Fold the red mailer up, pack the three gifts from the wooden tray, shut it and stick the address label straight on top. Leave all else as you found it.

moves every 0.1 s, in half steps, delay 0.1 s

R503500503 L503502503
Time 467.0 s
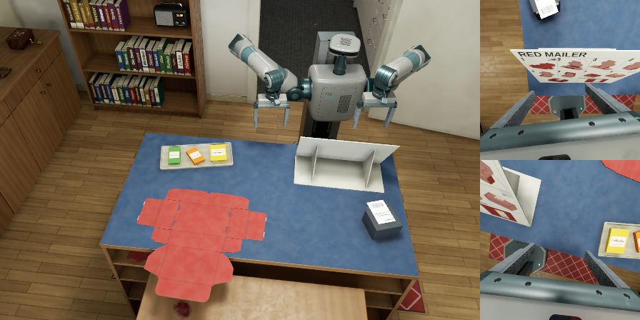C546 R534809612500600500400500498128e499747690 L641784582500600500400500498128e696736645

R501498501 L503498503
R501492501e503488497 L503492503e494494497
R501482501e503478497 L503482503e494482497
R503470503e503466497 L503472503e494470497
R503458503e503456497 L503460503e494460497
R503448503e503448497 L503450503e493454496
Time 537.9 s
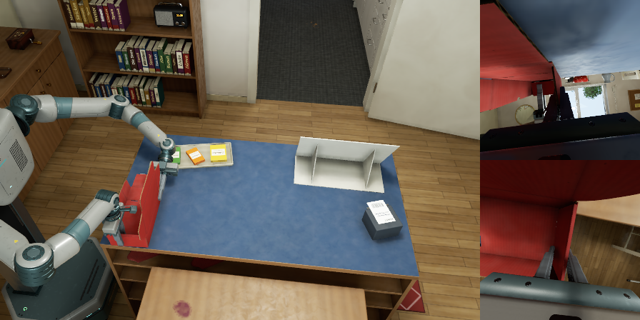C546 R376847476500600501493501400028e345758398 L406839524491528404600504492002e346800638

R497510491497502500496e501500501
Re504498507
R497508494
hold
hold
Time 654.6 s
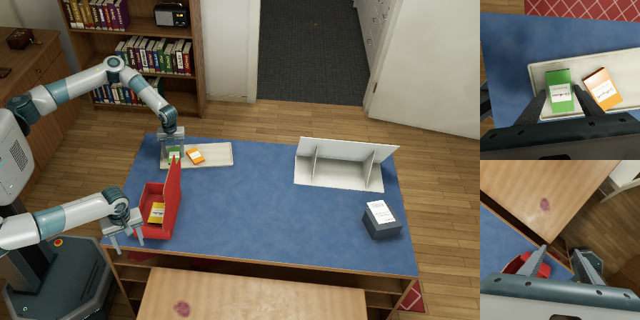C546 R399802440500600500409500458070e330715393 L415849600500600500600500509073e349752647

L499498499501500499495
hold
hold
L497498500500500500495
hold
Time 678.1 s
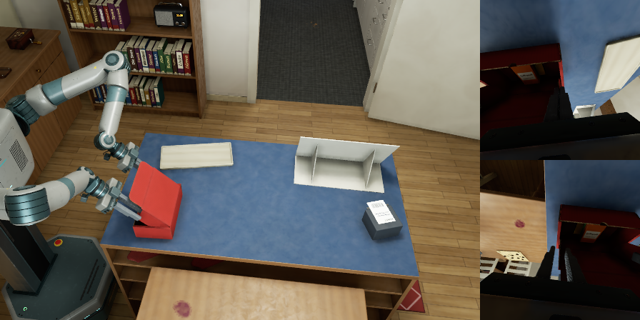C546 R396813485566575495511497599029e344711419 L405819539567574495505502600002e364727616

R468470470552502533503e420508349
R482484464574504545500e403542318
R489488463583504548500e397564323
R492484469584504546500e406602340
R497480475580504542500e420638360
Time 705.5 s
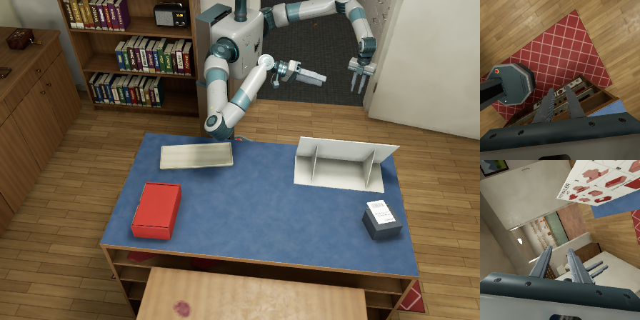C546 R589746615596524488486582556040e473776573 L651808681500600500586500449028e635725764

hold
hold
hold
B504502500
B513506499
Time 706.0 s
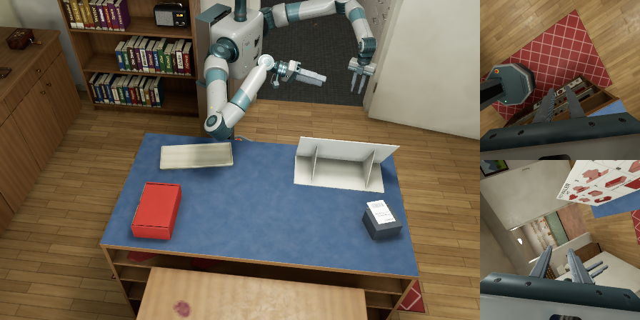C546 R589746615596524488486582556040e474776573 L651808681500600500586500449028e635725764

B523510498
B532513497
B539517497
B545520497
B549521496
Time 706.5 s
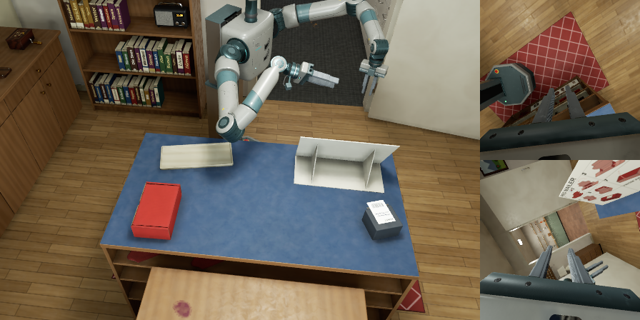C546 R605747611596525487486582556040e486777571 L668808677500600500586500448028e649725760

B550521496
B550521496
B547520497
B542519497
B536516497
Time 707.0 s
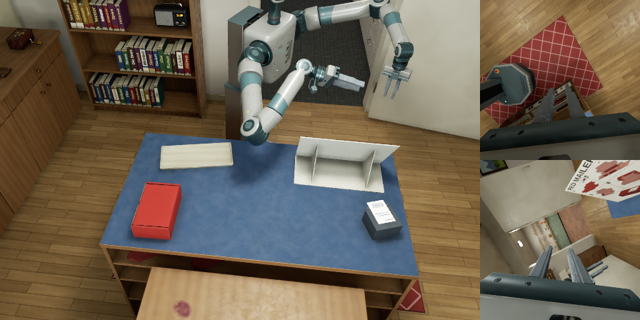C546 R633747604596525486487582556040e516776565 L697808669500600500585500447028e682725752

B528512498
B519508499
hold
hold
hold
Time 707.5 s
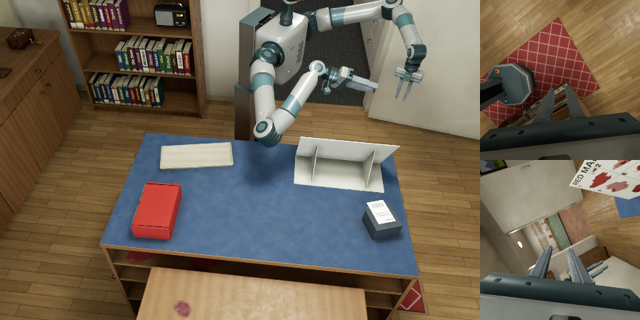C546 R642747602596525485487582556040e524776563 L706808667500600500585500447028e692725750

hold
hold
hold
hold
hold
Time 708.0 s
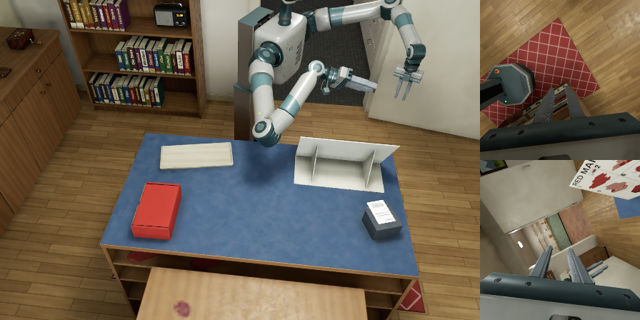C546 R642747602596525485487582556040e524776563 L706808666500600500585500447028e691725750

hold
hold
hold
hold
R497474483
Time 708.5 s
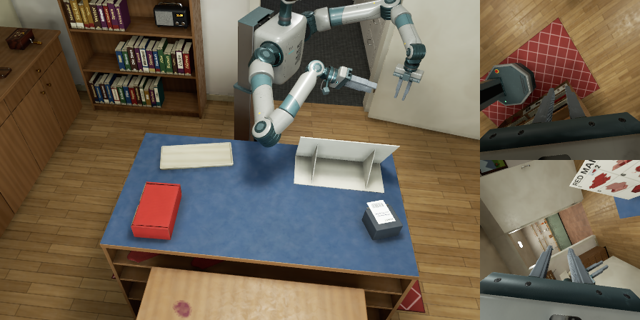C546 R641746602596525485488582556040e524776563 L705808667500600500585500447028e691725750

R493444462
R488416433
R485412414
R484442395
R483486382
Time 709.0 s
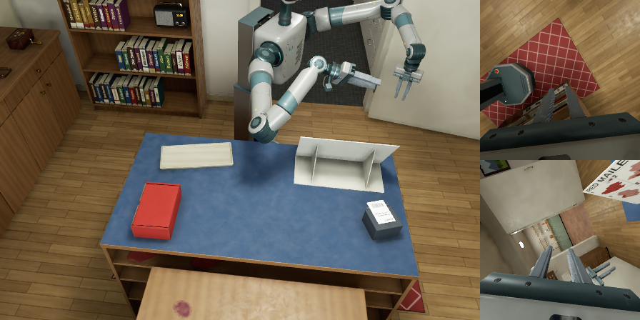C546 R640733590596525485487582556040e520770562 L705808667500600500585500447028e691725750

R482538381
R483572385
R484592392
R484598395e422514517
R486600397e435506516
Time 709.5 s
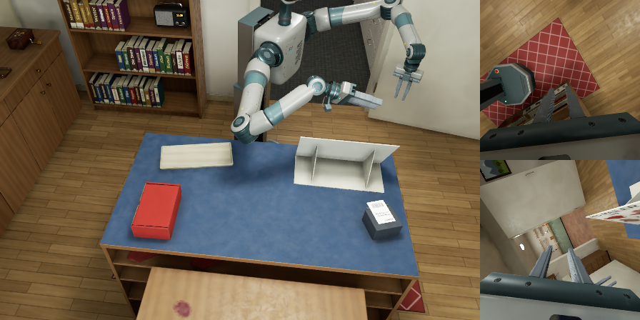C546 R636746563596525486487582556040e498773566 L705808666500600500585500447028e691725750

R486602397
R486604399
R486608405
R487614415500502500500
R488622425
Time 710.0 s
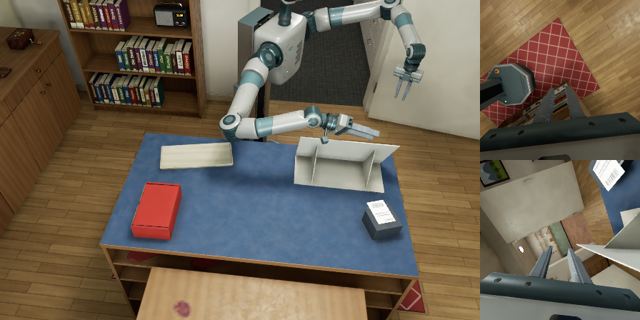C546 R633766543596524486487582556040e489774568 L705808667500600500585500447028e691725750

R489630438
R492636449
R493638456
R493640459
R493640459
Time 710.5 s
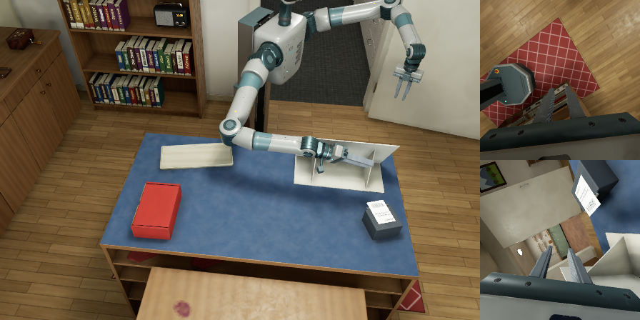C546 R632797529596524485488582556040e488784571 L705808667500600500585500447028e691725750

R492638460
R493622465
R493600473
R496562484
R497530494
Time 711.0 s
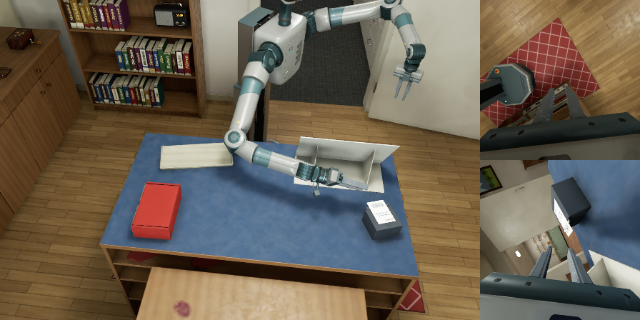C546 R631820522596524486488582556040e492801576 L705808666500600500585500447028e691725750

hold
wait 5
R500500503
hold
hold
R520518503500500500497
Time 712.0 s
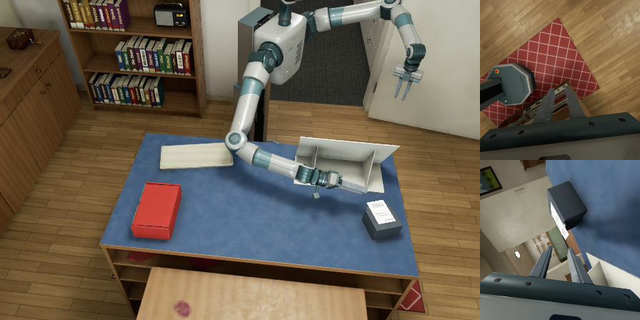C546 R630822521596525485488582556040e493804577 L705808667500600500585500447028e691725750

R540534503500500500494
R561550505
R565552501
R553542482
R533524462
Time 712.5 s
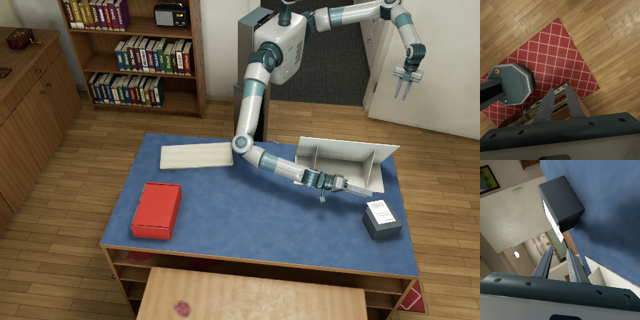C546 R640830521596525486488582556034e506812578 L705808666500600500585500447028e691725750

R516506456
R507500465500500500490
R504492479
R502488490500502500483
R500484497
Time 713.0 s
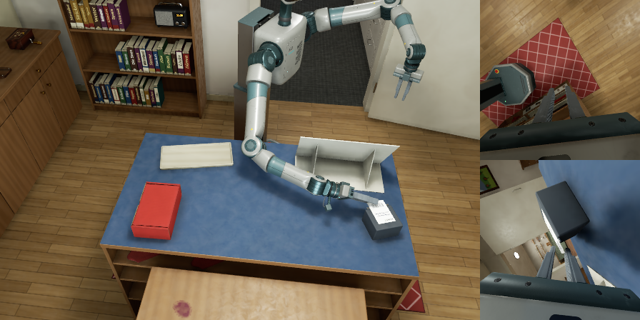C546 R644832514596524486488582556024e513813578 L705808666500600500585500447028e691725750

R499486501
hold
hold
hold
R500498503497500500488
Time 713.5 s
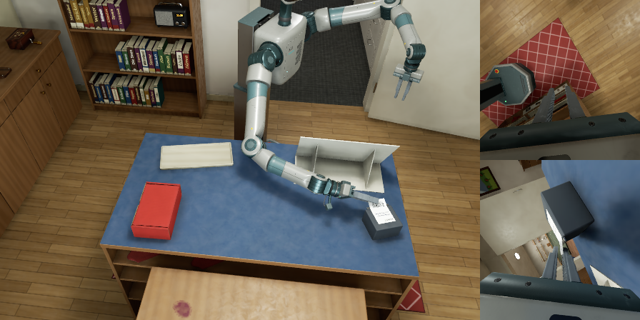C546 R644829513596524485488582557012e512812577 L705808667500600500585500447028e691725750

hold
hold
hold
hold
hold
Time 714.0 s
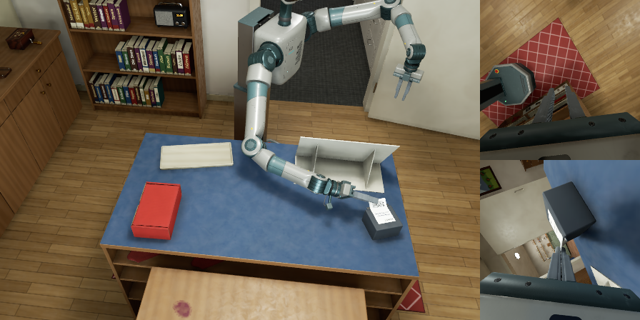C546 R644829513596524484488582555000e512812577 L705808666500600500585500447028e691725750

R497482514
R490458521
R464420524
R438394516
R426388510
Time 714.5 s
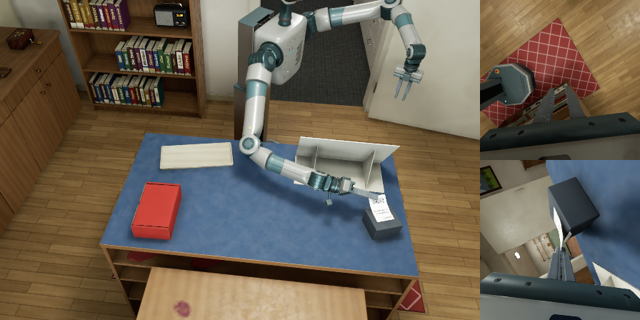C546 R642823515596524484488582556000e508807575 L705808666500600500585500447028e691725750

R433400509
R456434507
hold
R496492504501498499500
R500498503
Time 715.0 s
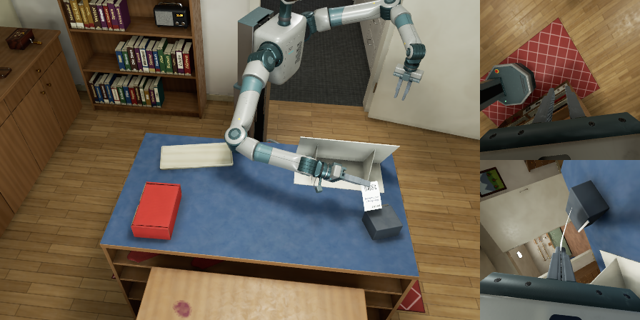C546 R630805517596525484488582556000e493794572 L705808667500600500585500447028e691725750

hold
hold
hold
R499478504
R500458503
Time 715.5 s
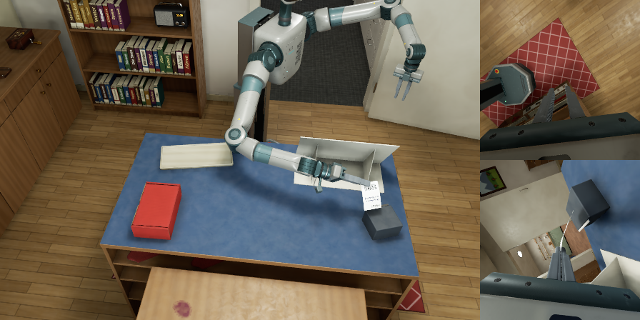C546 R630805517596524485488582556000e493794573 L705808667500600500585500447028e691725750

R499444501
R497446503
R499464504
hold
hold
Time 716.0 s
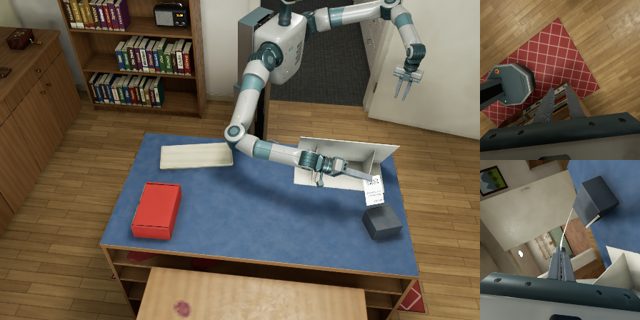C546 R630795517596524485488582556000e493789571 L705808667500600500585500447028e691725750

hold
hold
B498499500
B494497501
B489495501
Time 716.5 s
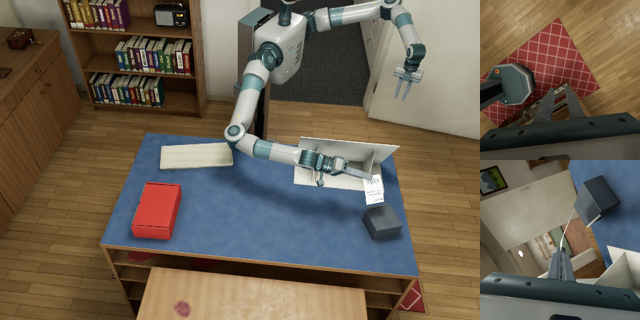C546 R630795517596524485488582556000e493789571 L705808666500600500585500447028e691725750

B484493501
B480492502
B475490503
B471487503
B467485503
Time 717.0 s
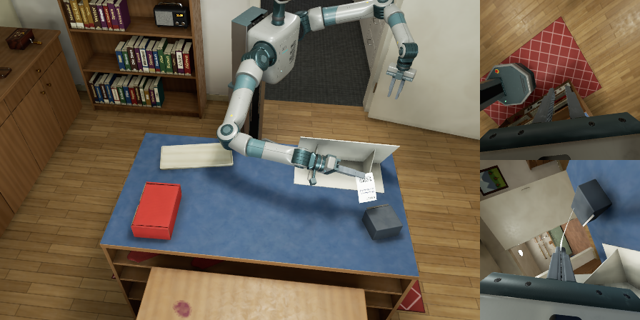C546 R622795519596524486488582556000e484789573 L696808670500600500585500447028e681725753

B463484503
B459483503
B456481504
B452479504
B449477505
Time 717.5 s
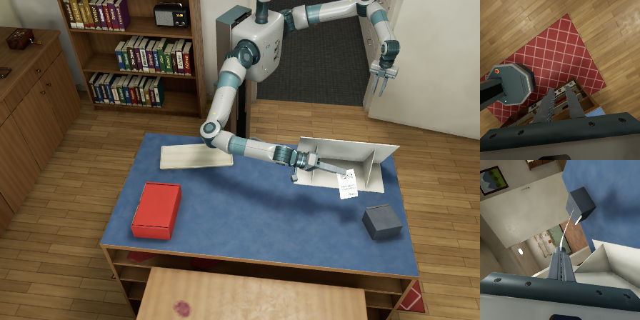C546 R600795525596524487487582556000e459789577 L672808676500600500586500448028e653725760

B446476505
B443475505
B440474505
B438473506
B436472506
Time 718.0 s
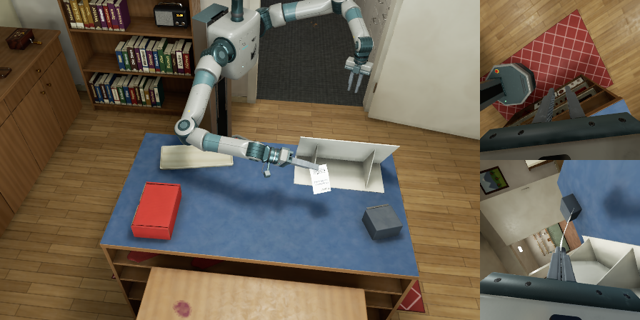C546 R572795532596524489486582556000e429789581 L641808685500600500587500450028e619725768

B434472506
B433471506
B432470506
B431469506
B430469507
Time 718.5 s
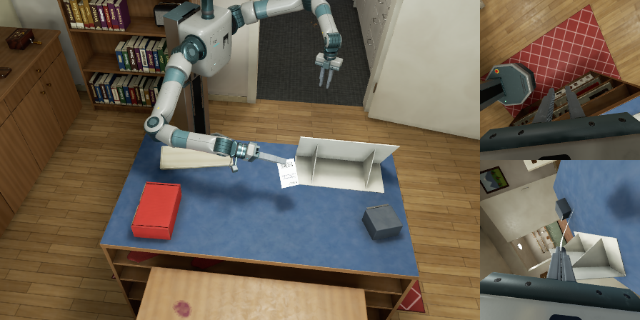C546 R541795539597524491485582555000e401789585 L607808693500600500588500452028e588725776

B430470507
B430470506
B430470506
B431469506
B432470506
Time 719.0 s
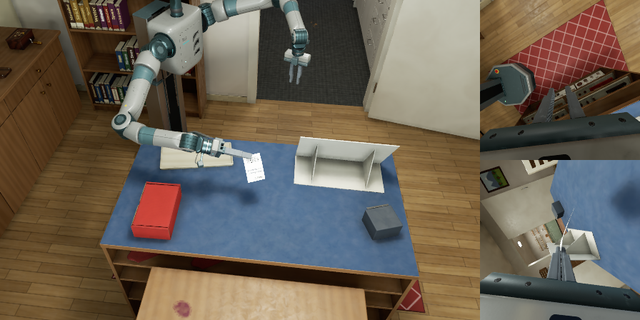C546 R502795548597524493483582555000e357789590 L564808704500600500589500454028e539725786

B434471506
B435472506
B436472506
B438473506
B440474505
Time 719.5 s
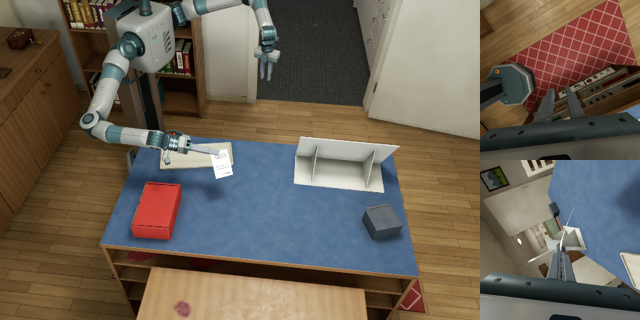C546 R466795553597523496483582555000e324789593 L524806710501600500590499456028e500726793

B444475505
B447477505
B450479505
B453480504
B457480503
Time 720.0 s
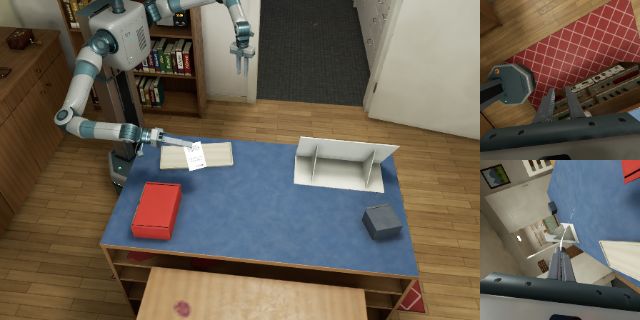C546 R442792562597524497481583553000e304790594 L498807720500600499591499458028e475727795

B461482503
B464484504
B468486504
B472488503
B477491502
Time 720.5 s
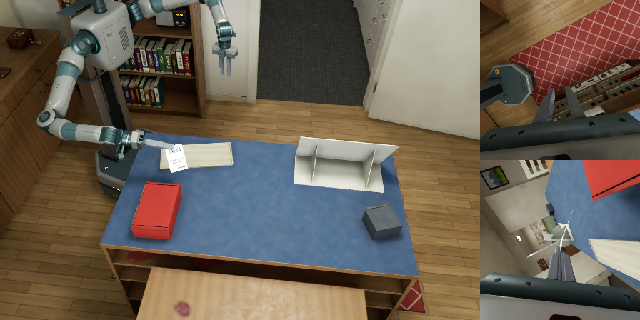C546 R423794561597524499481582554000e285791595 L476808720500600500591500459028e452728796

B481492501
R506506494 B486493501
B490495501
B495498501
B499499502
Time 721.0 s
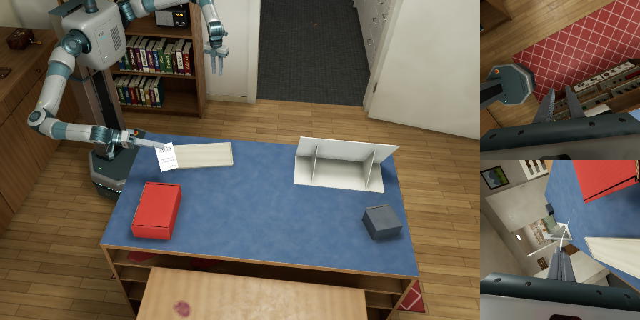C546 R413795562597524499480582554000e274791596 L465808721500600500591500459028e441728798

B502496503
B503489504
B503482504
B502476505
B502470506
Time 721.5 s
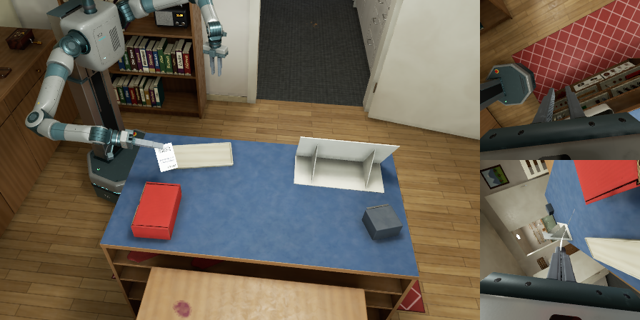C546 R413795558597524500480582554000e273791589 L464808718500600500592500460028e438727793

B503465508
B503460509
B503455510
B503449510
B503445510
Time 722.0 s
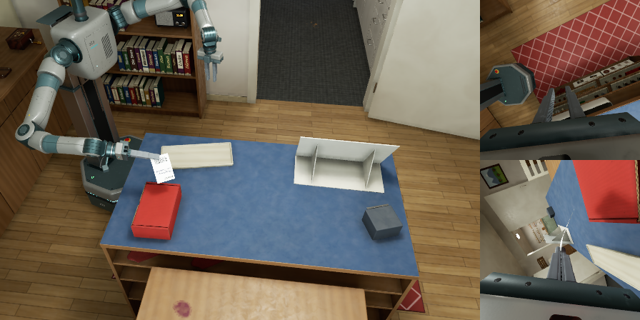C546 R411795542597524503478582553000e269789567 L458808703500600500593500463028e428727780

B503441510
B502438511
B502435512
B503433513
B504431513
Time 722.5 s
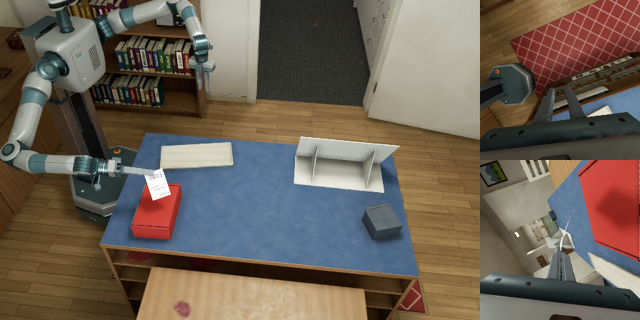C546 R408794517597524507476582552000e265788535 L447807680501600500594499467028e414726756

B505430514
B505430514
B505430514
B504430514
B504431514
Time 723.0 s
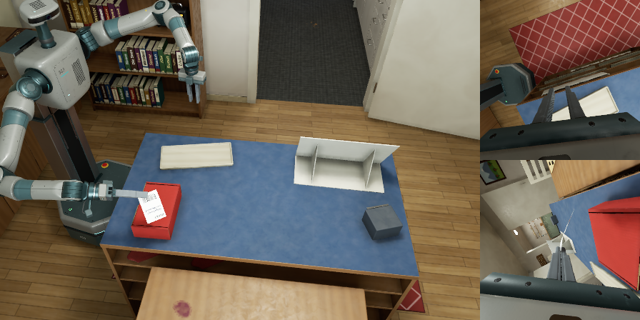C546 R407795488596524512473582551000e263788498 L437807653500600500596500472028e400726727

B505432513
B506435512
B506438512
B506441511
B505444510
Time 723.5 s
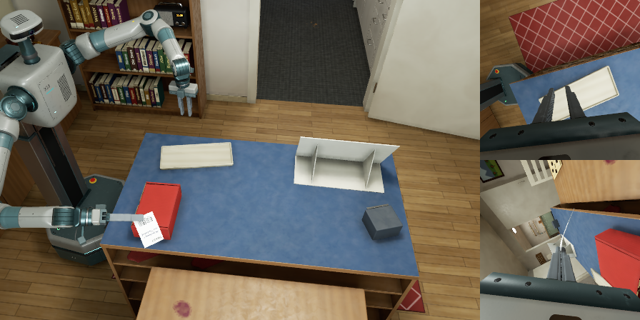C546 R408795464596524517471582549000e261788471 L430808631500600500597500477028e390726705

B504448510
B502453510
B501457509
B500462508
B500468507
